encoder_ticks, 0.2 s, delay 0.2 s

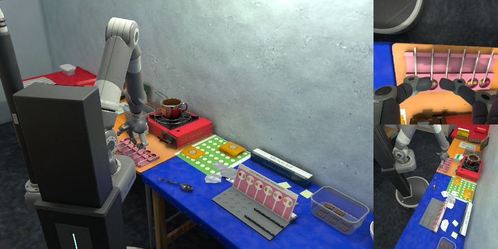R joints 15 30 17 125 -13 26 -53, 515 31 82, 8 10 -99, 60 79 13, 12, tips 0 -19 158, 30 125 157, 0 17 160, -30 125 157. Torso joints 631. Base. Camera -798 -481 917, 87 17 -46, 19 -98 -1
2218,2384,2245,3465,1896,2344,1440,12,0,-19,158,30,125,157,0,17,160,-30,125,157,631,0,0,2048

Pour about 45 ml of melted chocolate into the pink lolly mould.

2220,2381,2247,3464,1896,2353,1436,13,0,-20,158,30,125,157,0,17,160,-30,124,157,631,0,0,2048
